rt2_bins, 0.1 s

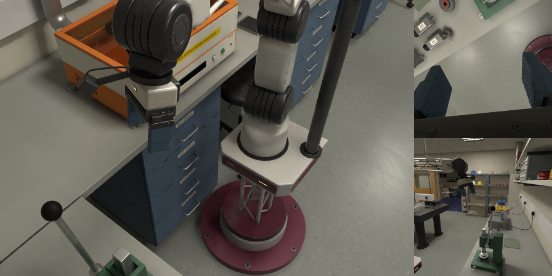R 752 149 1454, 26 6 -96, -37 -91 -16, 82. Camera 1088 545 1984, -53 -42 -73, -62 78 0

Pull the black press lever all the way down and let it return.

0 145 116 121 118 118 142 33
